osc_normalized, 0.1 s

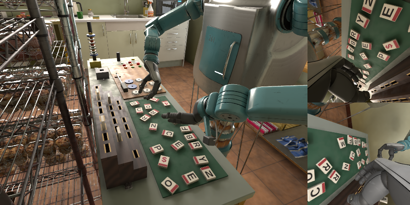R 403 -79 123, 57 7 -82, -28 95 -12, 39, tips 15 20 125, 21 74 125, 4 74 126. L 391 155 160, 71 -64 -30, 65 42 64, 35, tips 15 -22 125, 21 -72 126, 4 -71 125. Base. Camera 597 563 501, -30 -79 -53, -94 33 3

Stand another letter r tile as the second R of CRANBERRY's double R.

[-0.041, 0.001, -0.052, -0.014, 0.098, 0.023, 0.20, 0.000, 0.000, 0.000, 0.000, 0.000, 0.000, 0.000, 0.000, 0.000, -0.044, 0.018, -0.008, 0.078, 0.017, -0.064, 0.27, 0.000, 0.000, 0.000, 0.000, 0.000, 0.000, 0.000, 0.000, 0.000, 0.000, 0.000, 0.000]
